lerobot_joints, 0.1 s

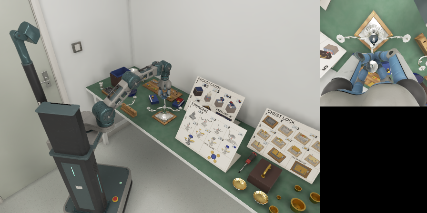R joints 102 -61 49 48 0 83 -94, 414 -496 976, 0 0 -100, 59 81 0, 0, tips 0 -8 158, 15 0 157, 0 8 159, -15 0 158. Torso joints 581. Base. Camera -1013 -677 2001, 78 12 -62, 15 -99 0
{"j1.pos": 101.5, "j2.pos": -60.8, "j3.pos": 49.2, "j4.pos": 47.9, "j5.pos": -0.1, "j6.pos": 83.0, "j7.pos": -94.5, "grip.pos": 0, "thumb_x.pos": 0.0, "thumb_y.pos": -7.8, "thumb_z.pos": 158.3, "index_x.pos": 15.3, "index_y.pos": 0.0, "index_z.pos": 156.5, "middle_x.pos": 0.0, "middle_y.pos": 8.0, "middle_z.pos": 158.6, "ring_x.pos": -14.9, "ring_y.pos": 0.0, "ring_z.pos": 157.6, "t1.pos": 581.2, "forward.pos": 0.0, "left.pos": 0.0, "turn_left.pos": 0.0}

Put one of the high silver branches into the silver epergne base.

{"j1.pos": 100.2, "j2.pos": -60.1, "j3.pos": 48.8, "j4.pos": 47.3, "j5.pos": -0.3, "j6.pos": 83.9, "j7.pos": -93.7, "grip.pos": 0, "thumb_x.pos": 0.0, "thumb_y.pos": -6.7, "thumb_z.pos": 157.2, "index_x.pos": 12.2, "index_y.pos": 0.0, "index_z.pos": 157.5, "middle_x.pos": 0.0, "middle_y.pos": 5.7, "middle_z.pos": 157.5, "ring_x.pos": -16.2, "ring_y.pos": 0.0, "ring_z.pos": 156.9, "t1.pos": 581.2, "forward.pos": -0.1, "left.pos": 0.0, "turn_left.pos": 0.0}
